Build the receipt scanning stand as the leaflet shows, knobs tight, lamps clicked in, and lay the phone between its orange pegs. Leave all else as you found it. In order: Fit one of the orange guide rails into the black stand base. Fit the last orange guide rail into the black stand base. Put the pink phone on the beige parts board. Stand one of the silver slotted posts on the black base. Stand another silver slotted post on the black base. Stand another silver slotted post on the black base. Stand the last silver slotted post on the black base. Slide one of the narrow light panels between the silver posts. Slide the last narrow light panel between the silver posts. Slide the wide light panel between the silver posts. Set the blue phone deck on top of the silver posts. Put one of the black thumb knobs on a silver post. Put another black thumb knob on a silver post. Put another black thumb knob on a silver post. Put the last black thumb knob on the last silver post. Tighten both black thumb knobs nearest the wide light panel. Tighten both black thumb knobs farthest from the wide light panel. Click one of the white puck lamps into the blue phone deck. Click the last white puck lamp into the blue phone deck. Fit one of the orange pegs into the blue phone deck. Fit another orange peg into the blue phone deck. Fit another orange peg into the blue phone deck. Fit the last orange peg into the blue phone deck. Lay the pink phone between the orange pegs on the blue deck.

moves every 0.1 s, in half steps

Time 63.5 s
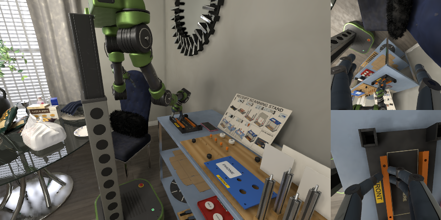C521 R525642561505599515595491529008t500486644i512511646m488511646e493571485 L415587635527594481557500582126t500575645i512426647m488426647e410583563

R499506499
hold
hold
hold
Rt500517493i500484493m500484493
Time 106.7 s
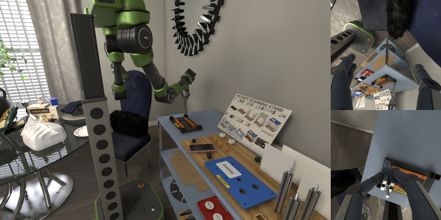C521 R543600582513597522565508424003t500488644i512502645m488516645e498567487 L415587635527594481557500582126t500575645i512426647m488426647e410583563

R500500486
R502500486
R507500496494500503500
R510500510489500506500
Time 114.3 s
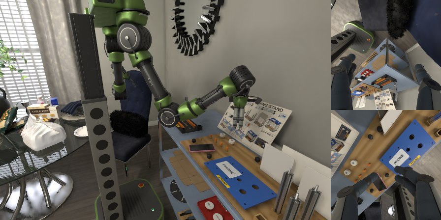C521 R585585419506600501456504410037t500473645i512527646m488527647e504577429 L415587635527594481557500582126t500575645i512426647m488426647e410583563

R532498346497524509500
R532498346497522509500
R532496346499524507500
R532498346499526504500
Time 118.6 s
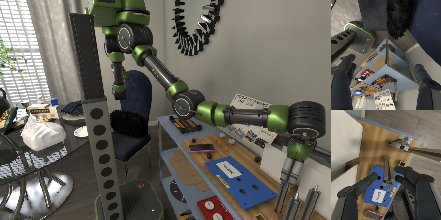C521 R600603352500600500424500435037t500473645i512527646m488527647e521553396 L415586635527594481557500582126t500575645i512426647m488426647e410583563

R499516501
hold
hold
hold
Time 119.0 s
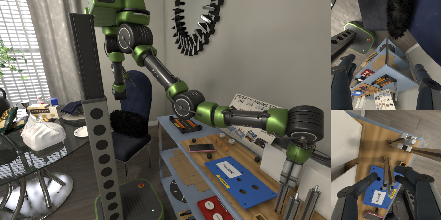C521 R600606352500600500424500435037t500473645i512527646m488527647e521553396 L415586635527594481557500582126t500575645i512426647m488426647e410583563

hold
R497498500t500503501i500497501m500495500
Rt500504501i500496501
Rt500505500i500495500m500495500
Rt500506500i500494500m500495500
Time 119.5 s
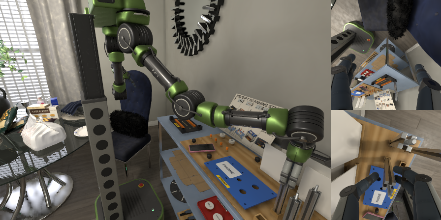C521 R600606352500600500424500435029t500476646i512523647m488522647e520553396 L415586635527594481557500582126t500575645i512426647m488426647e410583563

Rt500506500i500494500m500495500
Rt500505500i500494500m500495500
Rt500506500i500494500m500495500
Rt500506500i500494500m500495500
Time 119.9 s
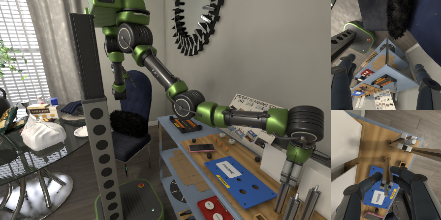C521 R600606352500600500424500435016t500483646i512516647m488517647e520553396 L415586635527594481557500582126t500575645i512426647m488426647e410583563

Rt500503500i500494500m500497500
Rt500500499i500494499m500499499
Ri500494499
Ri500494500
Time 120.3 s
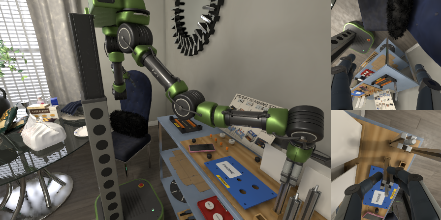C521 R600606352500600500424500435012t500484646i512509646m488517647e521553396 L415586635527594481557500582126t500575645i512426647m488426647e410583563

hold
Rt500504499i500498499m500496499
Rt500513494i500492495m500489496
Rt500519491i500488493m500485494
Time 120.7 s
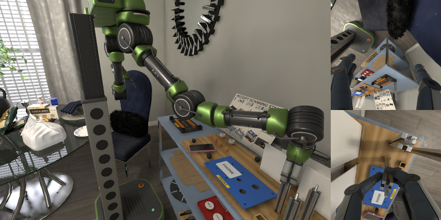C521 R600606352500600500424500435007t500486645i512504645m488516647e520553396 L415586635527594481557500582126t500575645i512426647m488426647e410583563

Rt500516492i500491495m500485494
Rt500515494i500494498m500483494
Rt500514494i500496498m500483493
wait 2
R497464503
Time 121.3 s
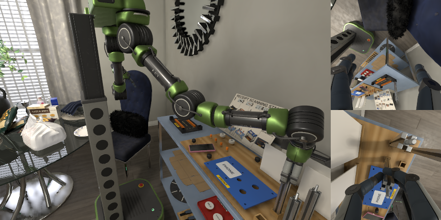C521 R600606352500600500424500435004t500488644i512502644m488516646e521553396 L415586635527594481557500582126t500575645i512426647m488426647e410583563

R493430510500498500500
R483404536499490499500
R470402567499482499500
R454428602497476497500t500516492i500494498m500480491
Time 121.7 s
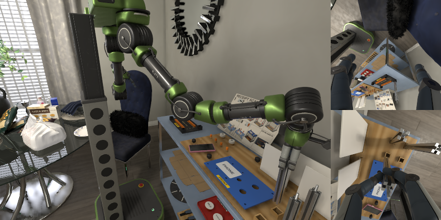C521 R598593358501600499428500431004t500488644i512502644m488516647e520555398 L415586635527594481557500582126t500575645i512426647m488426647e410583563

R445456626497472497500t500519490i500493497m500478490
R439480641497470497500t500521489i500491496m500476489
R437492646500470497500
R437496646500472494500t500520490
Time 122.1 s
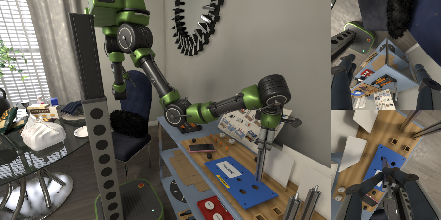C521 R589589379503600498439500421003t500489643i512501644m488516646e513567409 L415586635527594481557500582126t500575645i512426647m488426647e410583563

R434500646500474492500i500492496
R434500646500476489500
R434500646500478489500
R435498648501478487500
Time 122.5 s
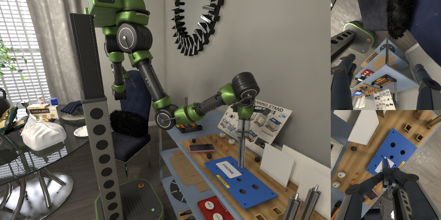C521 R580589401510600497450502414003t500489643i512501644m488516646e502576422 L415587635527594481557500582126t500575645i512426647m488426647e410583563

R437498646501476490500
R437500646503474491500i500493497m500475488
R438500645503472494500
R438500645501470496500
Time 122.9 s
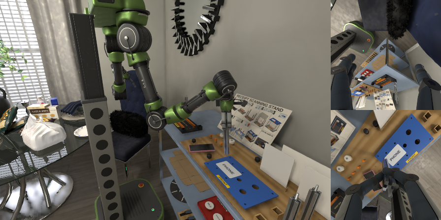C521 R572589421514599499460505408003t500489643i512501644m488516646e490582432 L415587635527594481557500582126t500575645i512426647m488426647e410583563

R438500645503470497500
R438500645501468499500
R438500645501468501500
R438498645499466501500
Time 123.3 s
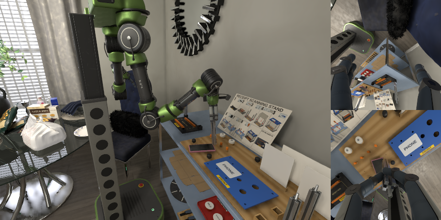C521 R562589446515599501478505403003t500489643i512501644m488516646e481585439 L415587635527594481557500582126t500575645i512426647m488426647e410583563

R438498645499466504500
R438498645496464504500
R438500645497464506500
R438500645497466503500t500519490i500494497m500474487
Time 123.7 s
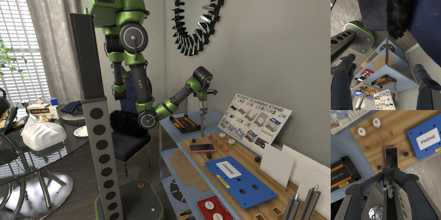C521 R552589469513599501496502400003t500489643i512501644m488516646e476585443 L415587635527594481557500582126t500575645i512426647m488426647e410583563

R440500643500468500500
R438500642501470499500
R438498642503470497500
R438498645503470497500
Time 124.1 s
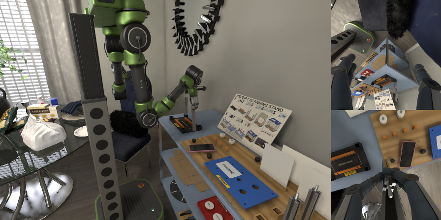C521 R543589491513599503513501401003t500489643i512501644m488516646e474585445 L415587635527594481557500582126t500575645i512426647m488426647e410583563

R438498645504470496500
R440500646504470496500
R438500645506470497500
R438500645504470498500
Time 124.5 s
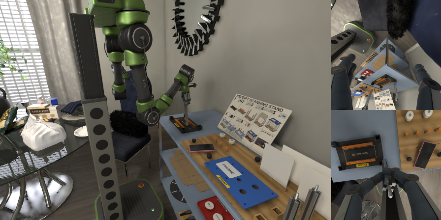C521 R534589514515599506528501404003t500489643i512501644m488516646e475585449 L415587635527594481557500582126t500575645i512426647m488426647e410583563

R438498645504470498500
R440500643503470497500i500495498m500473486
R440498643506470497500
R441498645506470497500
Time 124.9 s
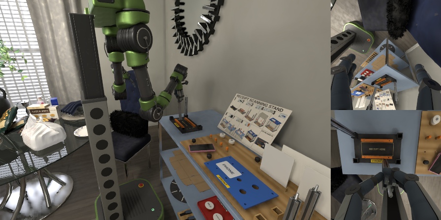C521 R525589536515598509543502410003t500489643i512501644m488516646e479584457 L415587635527594481557500582126t500575645i512426647m488426647e410583563

R440498646506470497500
R440498643506470497500
R439498641504472498500
R445498629504474498500
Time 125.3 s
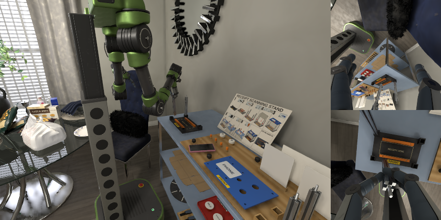C521 R516589558515598513557502418003t500489643i512501644m488516646e482580469 L415587635527594481557500582126t500575645i512426647m488426647e410583563

R453500615504478498500
R466510583504484498500
R478520553504488498500
R490524526
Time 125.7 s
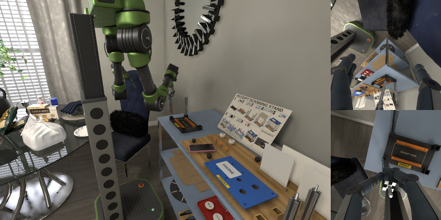C521 R510591571514598515564503423003t500489643i512501644m488516646e482577478 L415587635527594481557500582126t500575645i512426647m488426647e410583563

R495524509
R499522501t500519491m500473485
R499520499
R499518499
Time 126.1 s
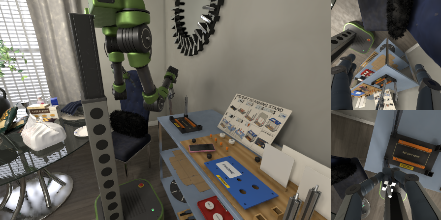C521 R510595572514598516564503424003t500489643i512501644m488516646e482577478 L415587635527594481557500582126t500575645i512426647m488426647e410583563

R499514499i500496499
R498512496
R498508496
hold
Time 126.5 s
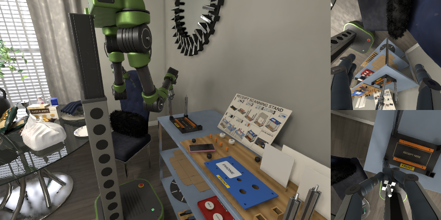C521 R510597572514598516564504424003t500489643i512501645m488516646e481578477 L415587635527594481557500582126t500575645i512426647m488426647e410583563

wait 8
Rm500472485
hold
hold
hold
hold
hold
R501498496
hold
hold
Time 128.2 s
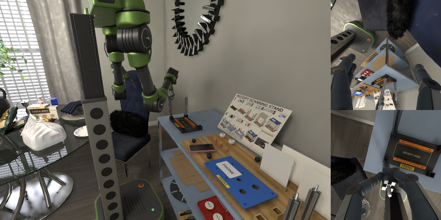C521 R510597572514598516564504424003t500489643i512501645m488516646e481578477 L415587635527594481557500582126t500575645i512426647m488426647e410583563

hold
R498498496
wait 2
R503498500
R507498504
R510498507
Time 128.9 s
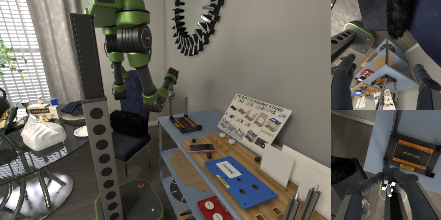C521 R511597572514598516564503424003t500489643i512501645m488516646e482578477 L415587635527594481557500582126t500575645i512426647m488426647e410583563

R510500507t500519491i500497499m500472484
R507502504
R504504501
R501506499
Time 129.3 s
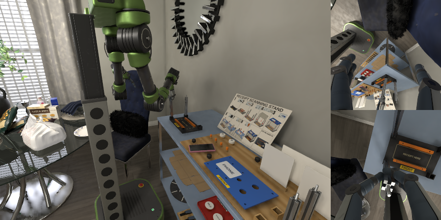C521 R512598573514598516564504424003t500488644i512501645m488516645e482577478 L415587635527594481557500582126t500575645i512426647m488426647e410583563

R499506499
R496504496
R493500496
R489498495
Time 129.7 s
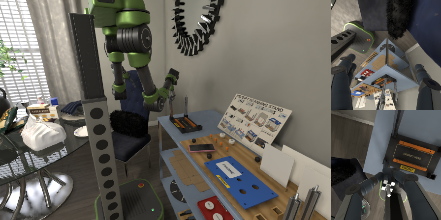C521 R512599573514598516564504424003t500488644i512501645m488516645e482577477 L415587635527594481557500582126t500575645i512426647m488426647e410583563

R487498493
R490498490
R495500487
R501500484
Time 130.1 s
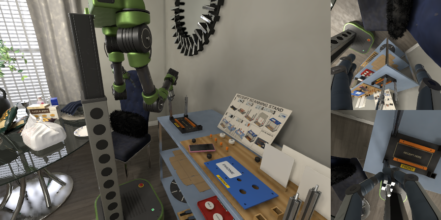C521 R510599572514598516564504424003t500488644i512501645m488516645e481578477 L415587635527594481557500582126t500575645i512426647m488426647e410583563

R504500484497500500500
R505500494494500503500
R507500507490500505500
R509500520486500506500
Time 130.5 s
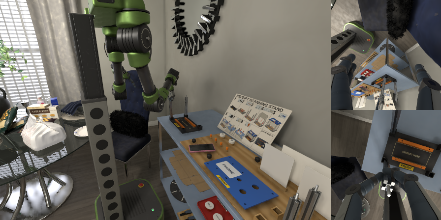C521 R511599572513598514564502424003t500488644i512501645m488516645e482577477 L415587635527594481557500582126t500575645i512426647m488426647e410583563

R509502525483500506500
R509502525483500506500
R509504522483500506500
R509506520486500506500
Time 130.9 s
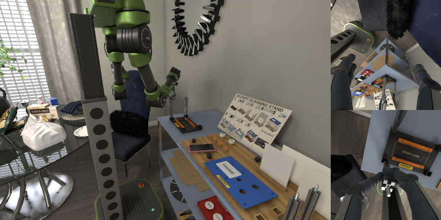C521 R513600576509599504564497424003t500488644i512501645m488516645e485573485 L415587635527594481557500582126t500575645i512426647m488426647e410583563

R508506515490500505500
R505506510
R503506503
hold
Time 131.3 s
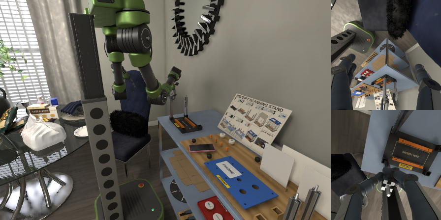C521 R514600578508600501564496424003t500488644i512501645m488516645e487570489 L415587635527594481557500582126t500575645i512426647m488426647e410583563

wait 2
R498492496
R498482496
R498480496
R499482499500500500500
